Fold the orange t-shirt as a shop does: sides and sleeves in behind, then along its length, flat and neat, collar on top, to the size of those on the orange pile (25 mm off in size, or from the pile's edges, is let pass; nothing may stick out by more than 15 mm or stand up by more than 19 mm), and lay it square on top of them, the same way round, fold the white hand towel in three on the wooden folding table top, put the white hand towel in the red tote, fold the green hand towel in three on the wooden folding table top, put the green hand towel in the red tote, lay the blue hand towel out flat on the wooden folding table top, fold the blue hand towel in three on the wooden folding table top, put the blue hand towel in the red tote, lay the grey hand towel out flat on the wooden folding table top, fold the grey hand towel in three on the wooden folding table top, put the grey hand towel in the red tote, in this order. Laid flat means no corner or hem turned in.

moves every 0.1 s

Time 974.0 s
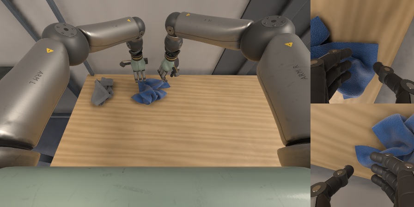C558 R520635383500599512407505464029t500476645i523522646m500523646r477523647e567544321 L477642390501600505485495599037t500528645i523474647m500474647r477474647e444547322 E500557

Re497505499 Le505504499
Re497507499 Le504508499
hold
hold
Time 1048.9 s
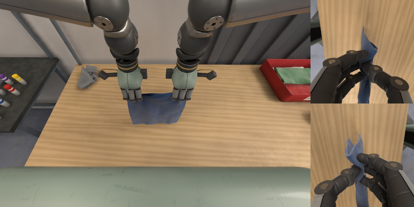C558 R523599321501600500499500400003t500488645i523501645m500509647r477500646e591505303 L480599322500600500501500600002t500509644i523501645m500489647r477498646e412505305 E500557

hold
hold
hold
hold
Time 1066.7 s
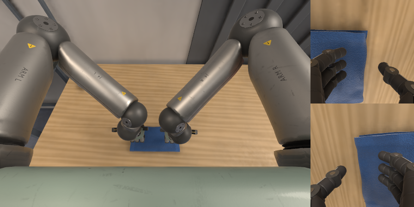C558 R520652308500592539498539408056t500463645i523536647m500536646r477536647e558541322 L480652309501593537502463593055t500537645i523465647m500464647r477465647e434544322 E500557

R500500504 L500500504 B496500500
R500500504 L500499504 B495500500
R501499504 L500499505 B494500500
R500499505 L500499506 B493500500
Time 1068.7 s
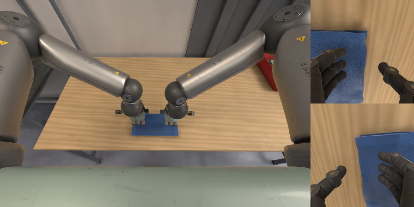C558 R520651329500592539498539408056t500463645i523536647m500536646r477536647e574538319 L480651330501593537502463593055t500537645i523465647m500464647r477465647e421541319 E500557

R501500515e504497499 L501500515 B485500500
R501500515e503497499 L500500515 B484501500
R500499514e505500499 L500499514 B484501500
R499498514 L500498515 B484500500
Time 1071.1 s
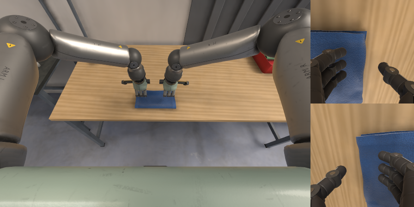C558 R521651374500592539498539408056t500463645i523536647m500536646r477536647e574540320 L480651375501593536502464593055t500537645i523465647m500464647r477465647e424543320 E500557

R500499515 L500499515e509502502 B484500500
R501499515 L501498515e509503502 B485500500
R501500514 L500500514 B485500500
R500499514 L500499515 B485500501
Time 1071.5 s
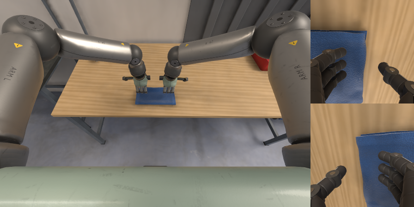C558 R521651381500592539498539408056t500463645i523536647m500536646r477536647e572541320 L480651382501593536502463593055t500537645i523465647m500464647r477465647e427543321 E500557

R500498513 L500499514 B485500500
R499498513 L500499513 B486500500
R500499513 L500499512 B486501500
R500500512 L500499512 B486501500
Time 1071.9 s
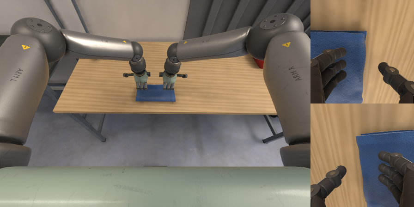C558 R521651387500592539498539408056t500463645i523536647m500536646r477536647e570543321 L480651389501593537502463593055t500537645i523465647m500464647r477465647e430545322 E500557

R500500512 L499499512 B487500500
R500499511 L499499511 B488500500
R501498511 L500499511 B488500500
R501499510 L500499510 B489500500
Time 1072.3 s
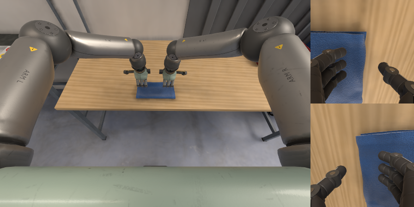C558 R521651392500592539498539408056t500463645i523536647m500536646r477536647e567544320 L480651393501593536502464593055t500537645i523465647m500464647r477465647e433546321 E500557

R500499509 L500499509501499500500 B490500500
R500499509500499499500 L500499509 B490500500
R500499508 L500500508 B490500500
R500499508 L500499508 B490500500
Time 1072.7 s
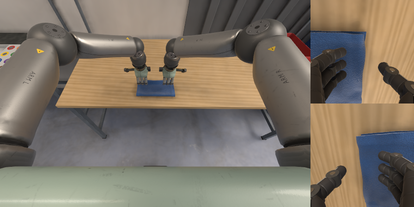C558 R521651397501592539499539408056t500463645i523536647m500536646r477536647e564546321 L480652398501593537501463593055t500537645i523465647m500464647r477465647e436548322 E500557

R500499507 L500499507 B491500500
R500498506 L500498506 B492500500
R500498506 L500499506 B493500500
R500499506 L500499506 B494500500
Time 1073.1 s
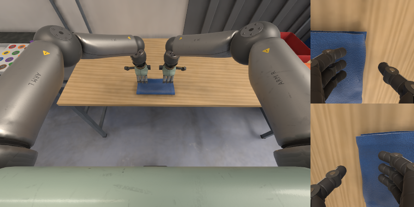C558 R521651400501592539499539408056t500463645i523536647m500536646r477536647e562547322 L480651402501593537501463593055t500537645i523465647m500464647r477465647e439549322 E500557

R500499505 L500499505 B494500500
R500499504 L500499504 B495500500
R500499503 L500499503 B495500500
R500499502 L500499502 B496500500
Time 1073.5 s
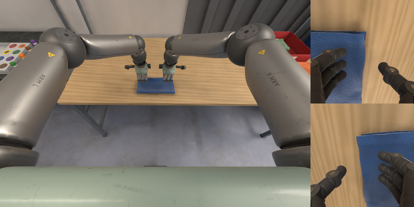C558 R521651403501592539499539408056t500463645i523536647m500536646r477536647e560548321 L480651404501593537501463593055t500537645i523465647m500464647r477465647e441550322 E500557

R501500501 L500499502 B497501500
R500499501 L500499501 B498501500
R500499501 B498500500
L499499500
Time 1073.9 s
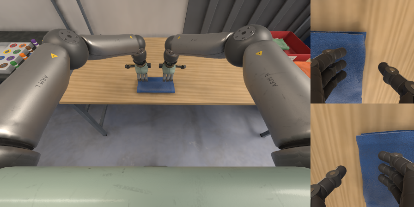C558 R521651404501592539499539408056t500463645i523536647m500536646r477536647e559549321 L480652405501593537501463593055t500537645i523465647m500464647r477465647e442551322 E500557

hold
hold
hold
R500499499
hold
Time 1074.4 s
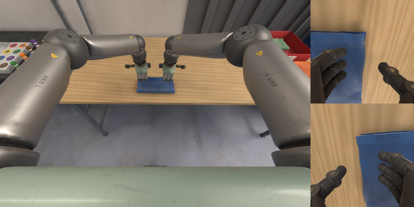C558 R521651404501592539499539408056t500463645i523536647m500536646r477536647e559549321 L480652406501593537501463593055t500537645i523465647m500464647r477465647e442551322 E500557

hold
R501503498 L500502498
R501507498 L501507497
R501512498499500500500 L502512496
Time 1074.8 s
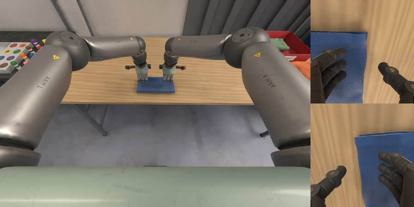C558 R521653404501592539499539408056t500463645i523536647m500536646r477536647e559550322 L481654405501593537501463593055t500537645i523465647m500464647r477465647e442552322 E500557

R502515498e496521499 L501515496
R502518497499500500500 L501517495
R502517497499500500500 L501516496499500500500
R501513497499500500500 L502513496
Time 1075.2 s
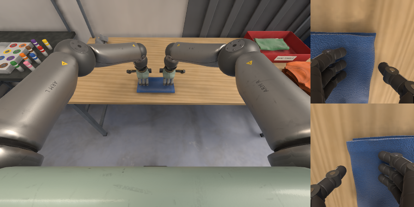C558 R522661403501593537499537407056t500463645i523536647m500536646r477536647e558557321 L481661404501593536501464593055t500537645i523465647m500464647r477465647e444557322 E500557

R501509497 L501509496
hold
hold
hold
hold
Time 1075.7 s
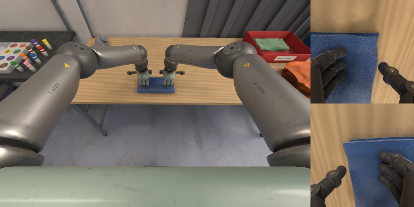C558 R522663403501593537499537407056t500463645i523535647m500536646r477536647e557559321 L482663404501593536501464593055t500537645i523465647m500465647r477465647e445559322 E500557

hold
Lm500499500r500499500
Li500499500
R501500498
Rr500500499 Li500498500
hold
R500499498 Li500498500
Li500498500r500498500
L500500498i500498500
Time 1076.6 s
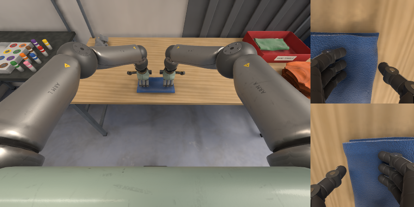C558 R522663403501593536499536407056t500463645i523535647m500536646r477535646e557559321 L482663404501593536501464593055t500537645i523464647m500465647r477465647e445559322 E500557

Ri500501500 Li500498500m500499500
R500500498 Li500498500
Rm500500501
L500500499i500498500
Rr500501501
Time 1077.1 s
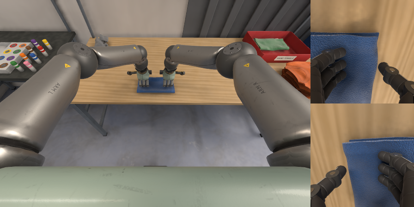C558 R522663403501593537499537407055t500463645i523535647m500535647r477535646e557559321 L482663404501593536501464593056t500537645i523464647m500464647r477464647e446559321 E500557

R501500499i500502500 Lm500499500
hold
R500500498 L500500498i500499500
R500500497 L500500497
R500500495 L499500495
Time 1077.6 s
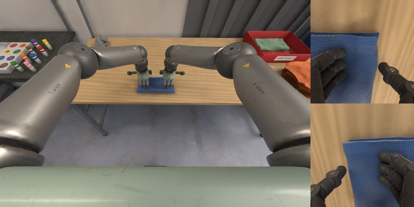C558 R522664403501593536499536407055t500463645i523535646m500535647r477535647e557559321 L482663404501593536501464593055t500537645i523464646m500464647r477464647e445559322 E500557

R500500493m500501500 L499499493
R500500490i500502500m500501499 L500500490
R500500488r500502500 L500500488
R500500486 L499500486
